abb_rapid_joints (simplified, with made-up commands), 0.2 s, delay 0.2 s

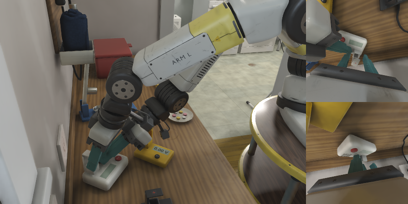R joints -35 53 -20 99 -17 -21 21, 774 122 900, 73 31 -61, -39 92 0, 0. L joints 5 45 5 79 -8 38 -18, 781 160 935, 32 -12 -94, 34 94 0, 46. Camera 655 668 1410, -3 -86 -51, -100 2 2
T_ROB_R: MoveAbsJ [-34.9,52.9,-20.2,99.2,-16.8,-20.5,20.9], v10, fine, tool0;
T_ROB_R: g_MoveTo 0.0;
T_ROB_L: MoveAbsJ [5.1,44.9,5.2,78.7,-8.0,37.7,-17.8], v10, fine, tool0;
T_ROB_L: g_MoveTo 46.0;

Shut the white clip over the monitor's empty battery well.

T_ROB_R: MoveAbsJ [-34.4,51.1,-19.0,99.1,-18.0,-16.4,21.0], v40, fine, tool0;
T_ROB_L: MoveAbsJ [5.1,42.5,5.4,77.6,-7.9,41.1,-18.1], v150, fine, tool0;
T_ROB_L: g_MoveTo 69.5;
